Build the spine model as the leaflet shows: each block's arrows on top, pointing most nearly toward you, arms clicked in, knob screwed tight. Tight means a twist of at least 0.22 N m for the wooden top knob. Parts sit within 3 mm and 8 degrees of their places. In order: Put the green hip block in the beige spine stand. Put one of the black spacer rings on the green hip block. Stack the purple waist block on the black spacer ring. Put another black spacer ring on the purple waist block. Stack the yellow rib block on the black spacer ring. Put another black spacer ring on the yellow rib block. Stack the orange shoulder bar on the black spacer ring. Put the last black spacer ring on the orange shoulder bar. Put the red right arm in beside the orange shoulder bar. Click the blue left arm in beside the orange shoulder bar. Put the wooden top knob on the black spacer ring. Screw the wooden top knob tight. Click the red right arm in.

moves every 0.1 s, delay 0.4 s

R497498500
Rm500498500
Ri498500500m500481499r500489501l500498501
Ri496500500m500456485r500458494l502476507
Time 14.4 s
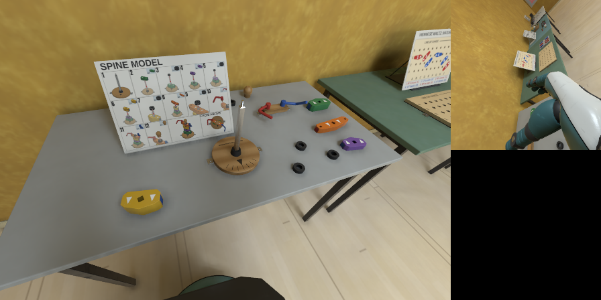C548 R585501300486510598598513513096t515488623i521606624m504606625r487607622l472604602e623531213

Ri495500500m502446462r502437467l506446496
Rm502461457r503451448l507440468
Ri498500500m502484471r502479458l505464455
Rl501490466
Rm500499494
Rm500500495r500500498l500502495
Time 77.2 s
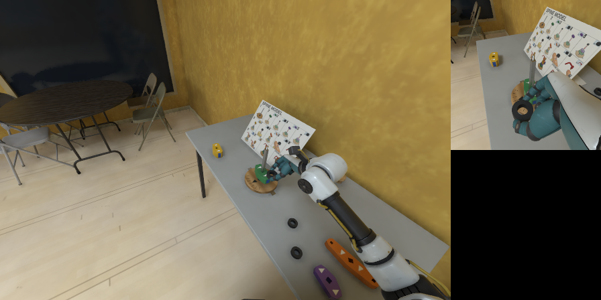C538 R547622371444582511519500598022t516520624i515570626m506544566r490541558l478541553e596614270

R503500548t501509499i501492498m500500499r500500499l501500499
R502502538t501510498i501491498m500501498r500501498
R502505527t501511498i502490498r500501497l500500498
R501506515t500512498i501489498m500501498
hold
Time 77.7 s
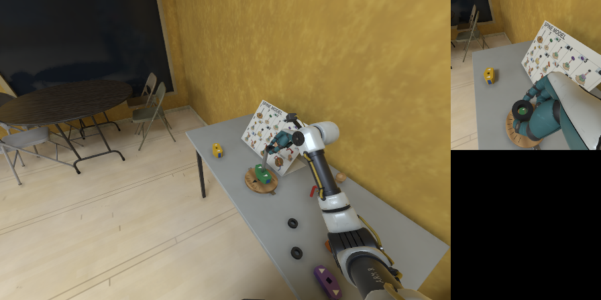C538 R550612396443582510519501598022t516520624i515570625m506544566r490542559l478541554e575612295

R500500500t500510498i501490498l500501499
Rt500506499i501494499
Rt500504499i501495499m500499502r500500501l501500501
Rr500499502l501499502
Rt500505499m500499503r500499502
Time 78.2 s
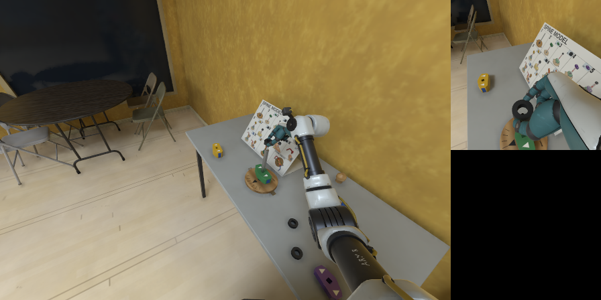C538 R551615409443582510519501598021t516521624i515570625m506545563r490543556l478541551e567606304

Rl501499502
hold
R500497498
hold
hold
hold
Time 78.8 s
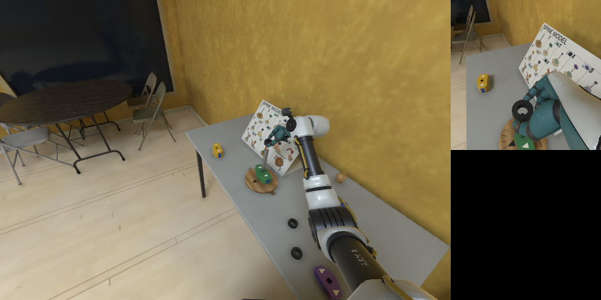C538 R551615409444582511520500598022t516520624i515570625m506544566r490542559l479541553e567606304

R498505499501500499500
R498512500502500499500
R498518500
R498518499
R498517499
R499515499
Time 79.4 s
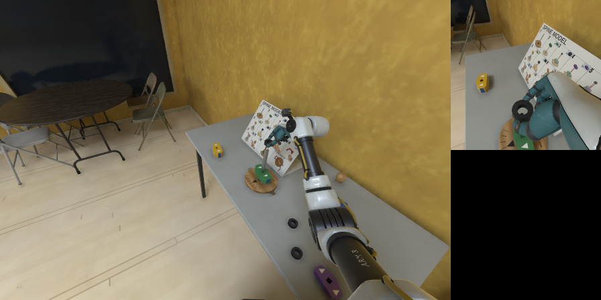C538 R551616409444582512520499598022t516520624i515570625m506544566r490542559l479540554e567607304

R500519499
R499526498
R499536498
R499543499
R499547499
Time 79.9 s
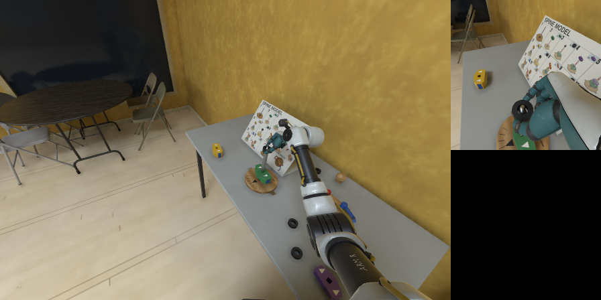C538 R550626409444582512520499598022t516520624i515570625m506544566r490542559l479540554e566610302

R499545499t500506500i501494499r500500501
R500539498t500508499i501493498r500501500
R500530498t500509499i501492498m500500499r500500499l500501499
R499520499t500510498i501491498m500501498r500501498l500501498
R499512499t500506499i501495499
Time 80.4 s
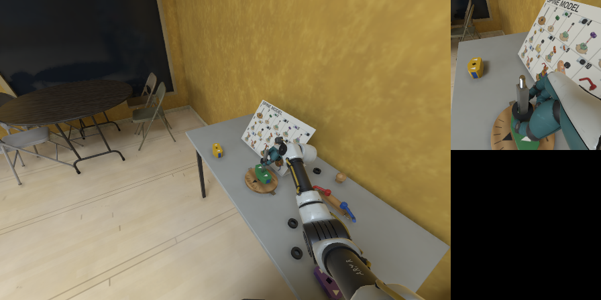C538 R550647409444582512519499598022t516520624i515570625m506544566r490542559l479540554e564613299

R499505499m500501500
Rt500504500i500496500m500500501r500499501l500500501
Rt500502500i500498500
R499499499500499500500t500499500i500501500m500499500r500501500l500500501
Rt499497500i500502500m500500499r500501499l500500499
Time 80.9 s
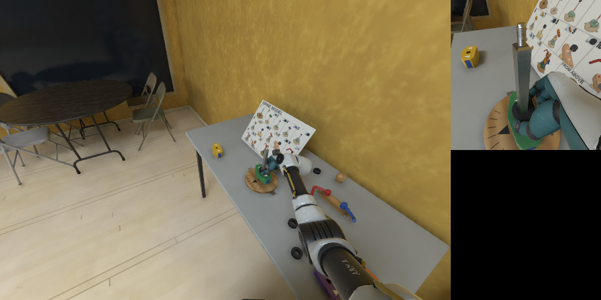C538 R550660409444582512520499598022t516520624i515570625m506545565r490543558l478541552e561614300

Rt499494500i500504500l500500499
Rt499491500i500509500m500499504r500498503l501499502
R500498498t498491500i500510500m500499507r500499504l500499503
Rt498492500m500499507r500500504l500500503
Rt497495500i500501500m500500505r500500503l500500503
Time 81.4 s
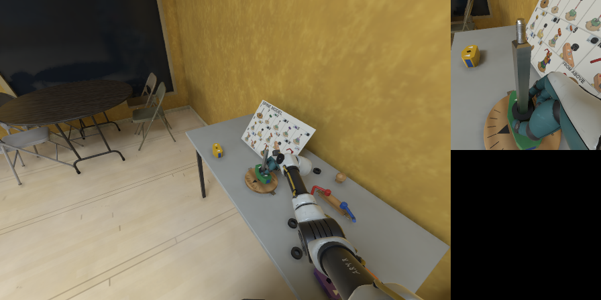C538 R550660410444582512519499598024t517519625i515572625m506545565r490543558l478541553e561613300

R503493498t497494499i500501500l500500502
R510482496r500500502l500500502
R516474490501496499500t499492499i500509500r500500502
R518475481501490499500t501496500i500508500
R517482474500484499500t501499501r500499501l501499501
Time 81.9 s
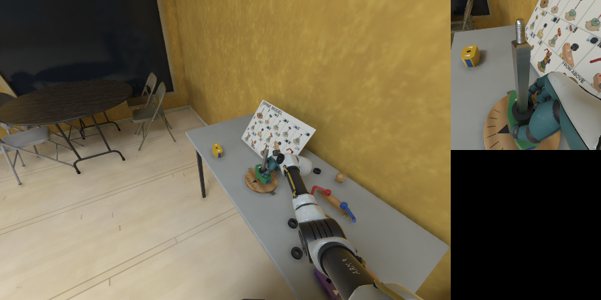C538 R551660409444582512519499598038t516510625i515581625m506543573r490542563l478541557e561613300

R514488470499481499500r500499501
R511492468500480498500
R510495466500480498500l500499501
R509496465500479498500
R508497465500479499500
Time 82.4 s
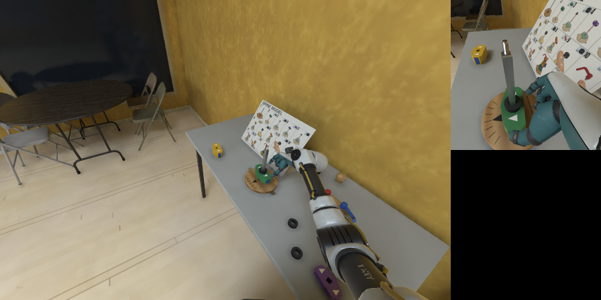C538 R559651401444583504504498600049t515503624i515590626m506544574r490541565l478540559e571613296

R508498465500479499500
R508498464500480499500
R507499464500480499500
R507499464501479498500
R507499465501479498500
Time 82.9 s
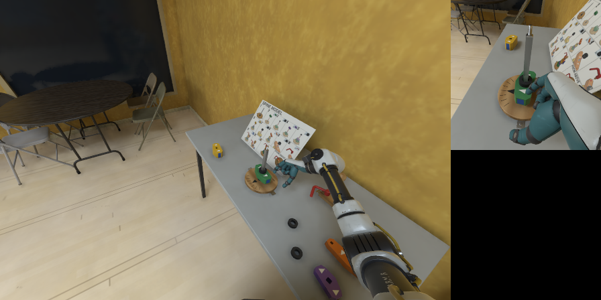C538 R564650384449585485469499595048t515504625i515590625m506544574r490540566l478539560e584611290

R507499465501479499500
R507499465500480499500
R507499464501480499500
R507499464501480499500
R507499464501480499500
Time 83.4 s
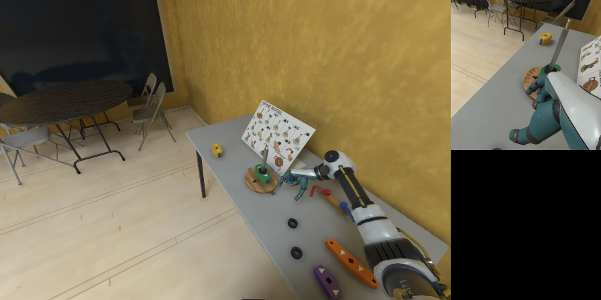C538 R568650366461587470438499579048t515504625i515590625m506544574r490540566l478539560e593608284

R507499464501480499500
R506500464501480499500
R506500464501480499500
R507499464501480499500
R507499464501480499500
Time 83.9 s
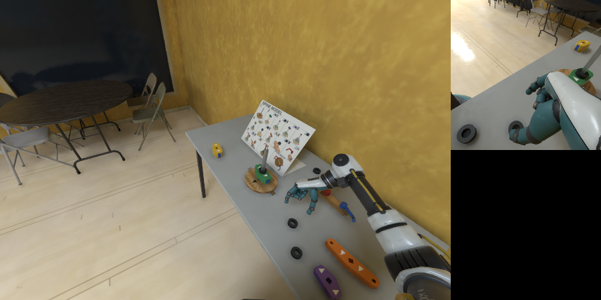C538 R573651348475588460415499552048t515504625i515590625m506544574r490540566l478539560e600605278

R507500464501480499500
R507500464501480500500
R507500464501480500500
R506501465502480500500
R506503465502480500500
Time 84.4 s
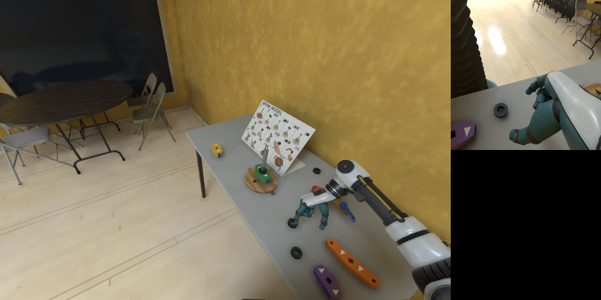C538 R577651330491590457402500520048t515504625i515590625m506544574r490540566l478539560e607600271

R506504468501482500500
R505505473500485500500
R503506481500488500500
R502507488501491500500
R500505494501495500500
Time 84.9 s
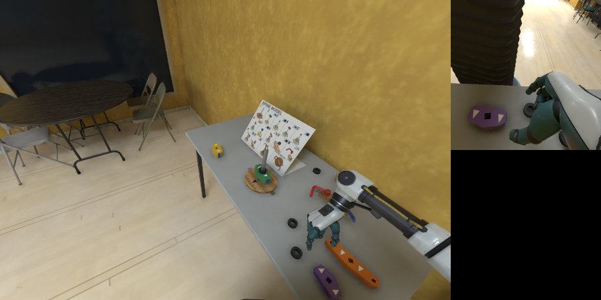C538 R581653313507591459401500485048t515504625i515590625m506544574r490540566l478539560e614592264

R500502498500498500500
R499499499
hold
hold
R501512495t500503500i500497500
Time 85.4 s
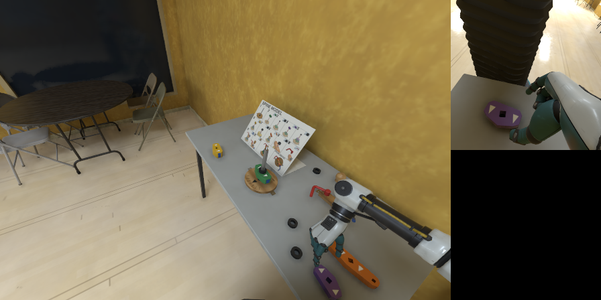C538 R583656306513592462405501469048t515504625i515590625m506544574r490540566l478539560e616590261

R502526490i500496500
R503535485i500497500
R504534485500499500500t500504500i500495500
R504530487t500501500i500500499
R503524489t500504500i500495500l501500499
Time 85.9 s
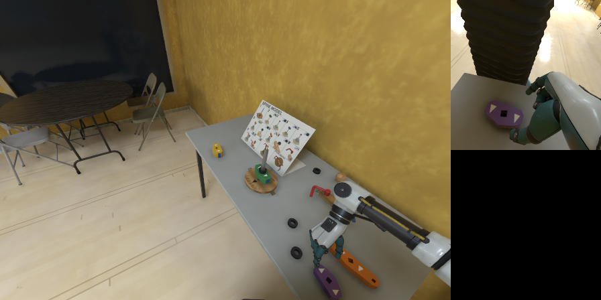C538 R584660304513591462405500469046t515505625i515588625m506544574r490540566l478539560e616591261

R501514494500500499500i500495500l501500500
R500505498500501499500t500510500i500488501
R499499500t500510500i500495500
Rt500509500i500495500
Rt501501499i501494499
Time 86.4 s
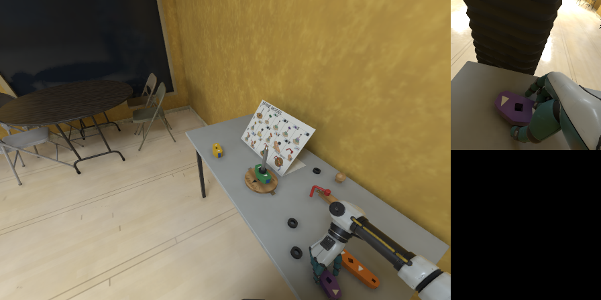C538 R586675298513591461405500468039t515509625i515583625m506544574r490540566l479539559e610603255

Rt501505499i501487498m500500497r500500497l500500498
Rt501512498i502483497
Rt501515498i502486497m500500497r500500497l501500497
Rt501518497i502484497m500500497r500500497l501501497
R499499501t501518497m500500497r500500497
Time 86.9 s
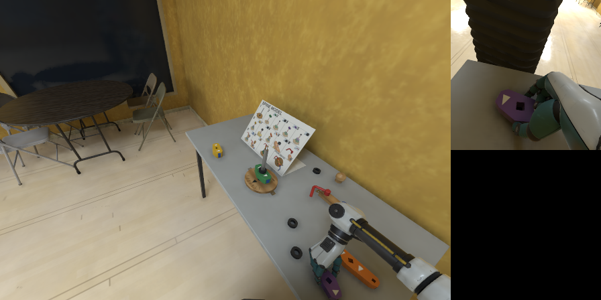C538 R586676298513591461405500469030t515515625i515576626m506544574r490540566l479539559e610604254

Rm500500497r500500497l500500498
Rm500500497r500500497l500500498
R499498500
Rm500500497r500501498l500501498
hold
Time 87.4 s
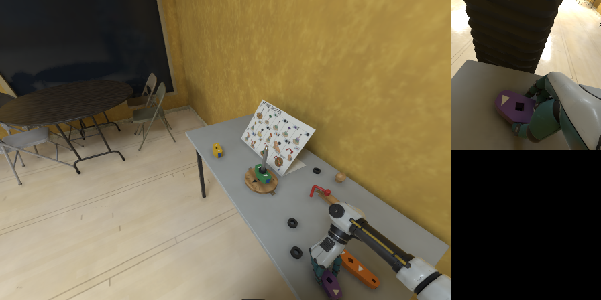C538 R586676298513591461405500469029t515515624i515574626m506544568r490540561l479540555e609604254

R499491502501501500500
R499478506501503499500m500501499r499501499l500501499
R496469513501507497500
R491467521501513496500
R486471526502518496500m500501499r500501499l500501499
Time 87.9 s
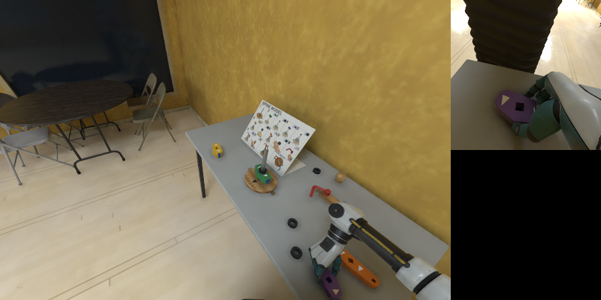C538 R586676298513591461405500469029t515515624i515574626m507544564r491541558l479540552e609604255

R484477529502520496500
R484483530501520497500
R484486531501520497500
R485488531501520498500
R485489532501520498500
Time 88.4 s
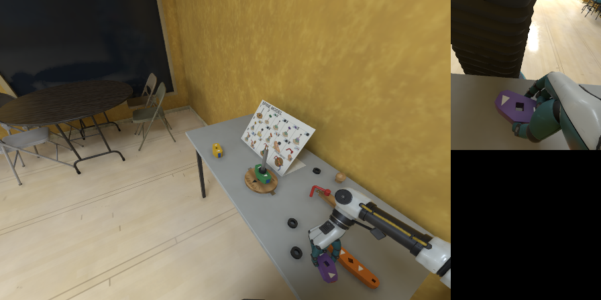C538 R582662307510592461401506488029t515515624i515574626m506545563r490542556l478542551e616591259

R486489533501521499500
R485489534501521499500
R485488535501520500500
R485487535501520501500
R484487536501520501500
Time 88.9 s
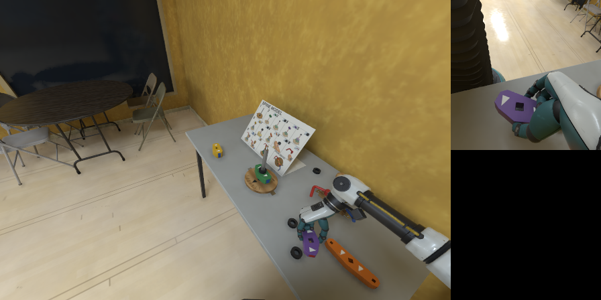C538 R574656323500592460403511524030t515515624i515574626m506545562r490543556l478542551e614593263

R484486537500521501500
R483485537500520502500
R483483538501520502500
R482482538501520502500
R482480538500521502500
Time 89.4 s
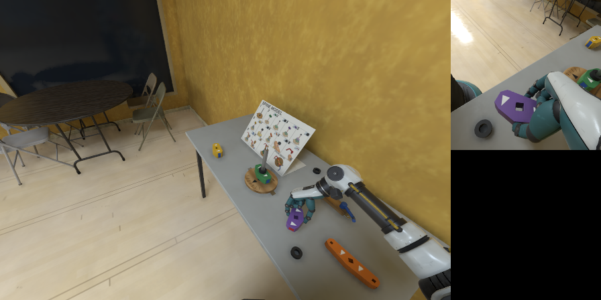C538 R567651342486592464418510556030t515515624i515574626m506545562r490543556l478542551e608601268

R482478538501520501500
R482476538501520501500
R483474537501520500500
R485473535501521499500
R488473532502520498500
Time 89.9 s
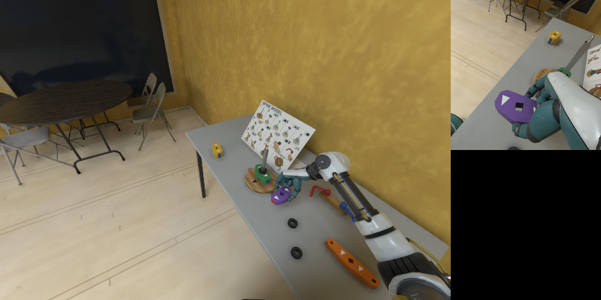C538 R558642361470591471443507582030t515515624i515574626m506545562r490543556l478542551e597609277

R490474529502520498500
R492474526502520498500
R494475523502521498500
R497476521501521497500
R498478518501520497500
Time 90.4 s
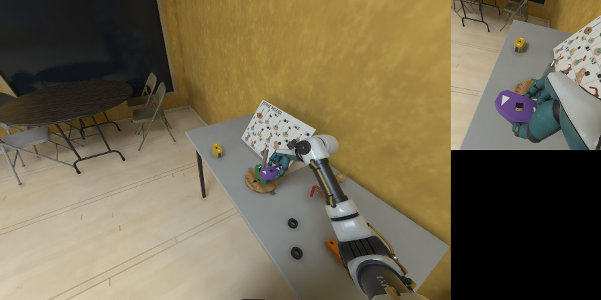C538 R551630380463592485475506597030t515515624i515574626m506545562r490543556l478542551e582613288

R499479516501520498500
R501482513500520498500
R502483511500521499500
R502485510500521499500
R502487508500520499500
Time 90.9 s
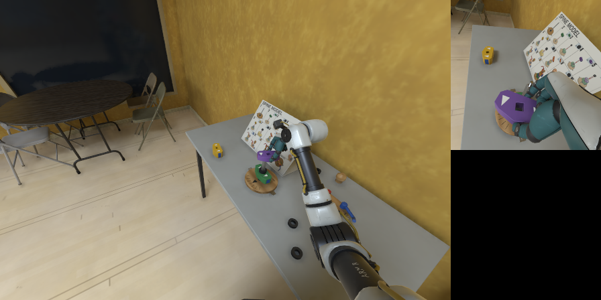C538 R549619392463593500510504599030t515515624i515574626m506545562r490543556l478542551e568613297

R501489508500520500500
R501491507500520500500
R501492506500520500500
R501493506500520500500
R501494505500521501500
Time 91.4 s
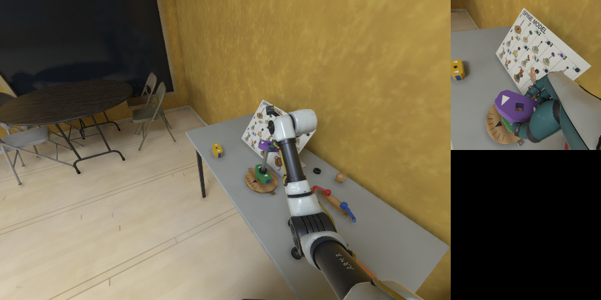C538 R551612399466593512545505589030t515515624i515574626m506545562r490543556l478542551e556611303

R500496505501520501500
R499497504501520500500
R498498504501520499500
R497498504502520499500
R496500504503520499500
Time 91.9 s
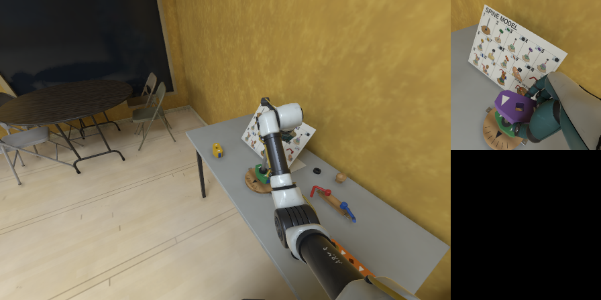C538 R552610403471593523573506568030t515515624i515574626m506545562r490543556l478542551e546608307

R496501503503519498500
R496503502503516498500
R496506502503512498500
R496506501503507499500
R498502499501503499500
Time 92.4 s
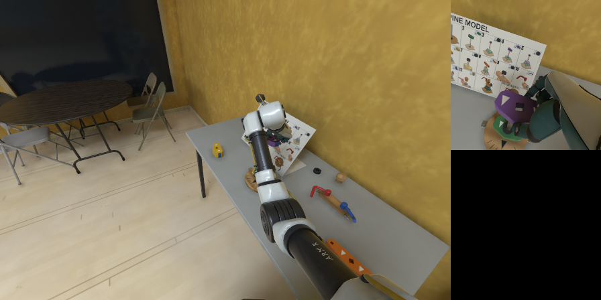C538 R552610406482592534592503538030t515515624i515574626m506545562r490543556l478542551e537605309

R499499498
hold
hold
hold
hold
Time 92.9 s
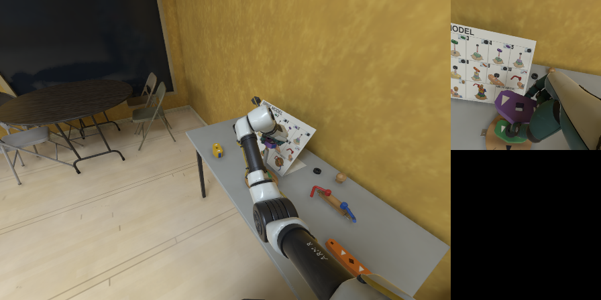C538 R551613407490591540597500524030t515515624i515574626m506545562r490543556l478542551e532604309

R500498498
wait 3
R499504497501501500500t502516498i501483496
R498511497502501500500
R498516497
R499516498
R499513498
R499510499
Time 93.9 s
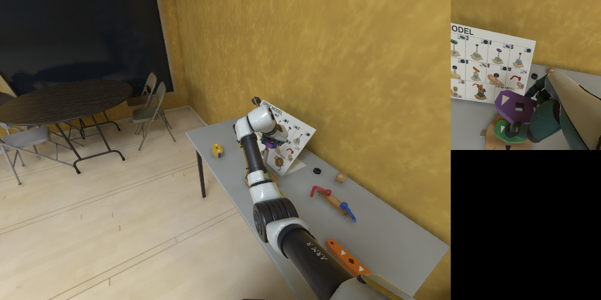C538 R551613407490591540597500524030t515515624i515574625m506545562r490543556l478542551e532605309

R499507499
R499506499t500517498
hold
R499502498
hold
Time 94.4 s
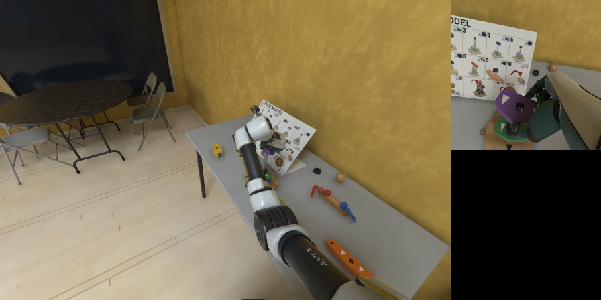C538 R551621407490591541597500523030t516515624i514573625m506545562r490543556l478542551e533609306

hold
Rt499517497
R499507499
R499519499
R499531498
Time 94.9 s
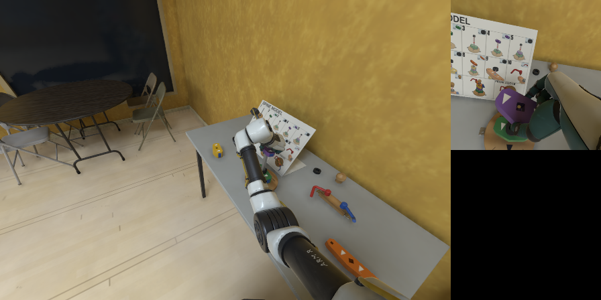C538 R551623407491591541597499524030t516515625i514574625m506545562r490543556l478542551e533609306

R499538497
R499541498
R499542498
R498537498
R498530498
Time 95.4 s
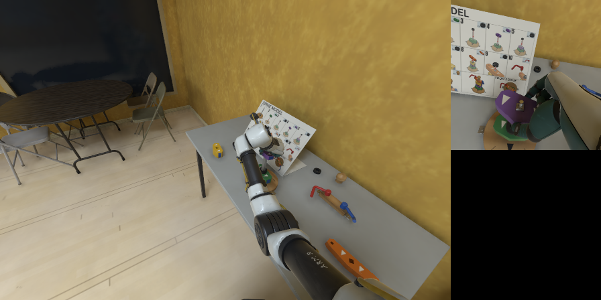C538 R551630407490591541597500524029t515515625i514574625m506545562r490543556l478542551e533611304

R499522498
R499514498t499516497i503482496
R499507498
R499503498
Rt500508499i501491499
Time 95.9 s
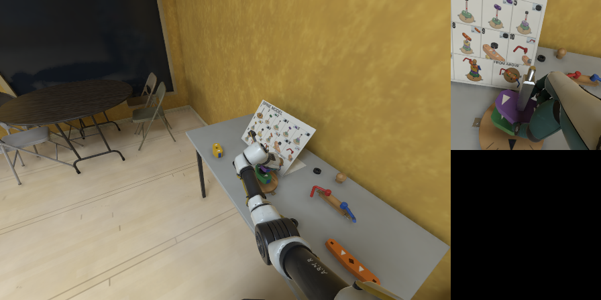C538 R551650407490591541597500523029t515516624i514574625m506545562r490543556l478542551e534615301

Rt501500500i499500500
R499498498500499500500t500498500i499502500
Rt500496500i499504500
Rt500491500i500509500m500499503r500499502l500499501
Rt500494500i501509500m500498507r500497503l501497503
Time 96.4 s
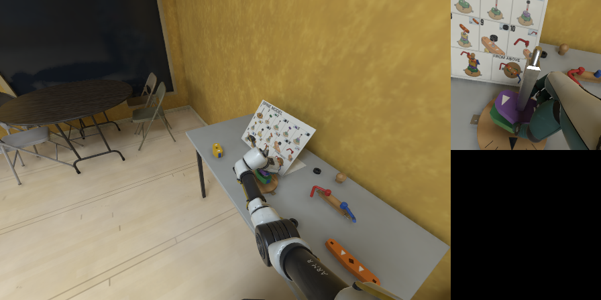C538 R551655407490591541597500524030t515516624i515574625m506545562r490543556l478542551e534615300

Rt500497500i501505500m500498507r500498506l500499504
Rm500499507r500499504l500499503
Rt500501500m500500505r500500503l501499505
R500492496t500499500i500502500r500500502
R501481491r500500502l501500504
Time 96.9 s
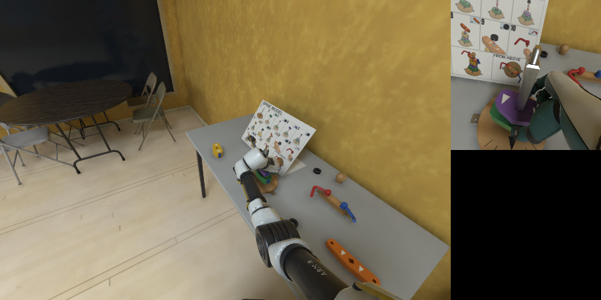C538 R550655407490591541597500524041t515508624i514584626m506544566r490541558l478541552e534616300

R511475485501499500500t500501500i500499500m500500501r500500502l500500502
R526478480502496501500t500501500r500500502
R540488477503493501500r500500502
R549499479504492501500
R551506482504492501500
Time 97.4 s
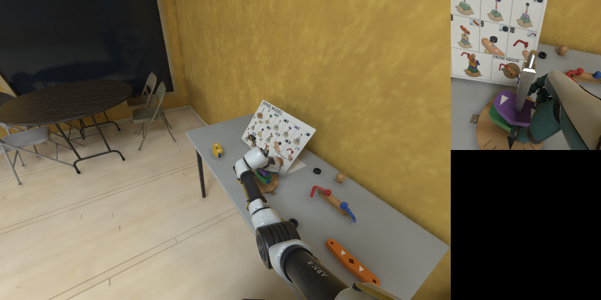C538 R551652405490591541597500524043t515507624i515587626m506543573r490540563l479539558e534617299

R551510483504491502500
R550512483504491502500
R551513483504491502500
R552513484504492502500
R551513485504492502500
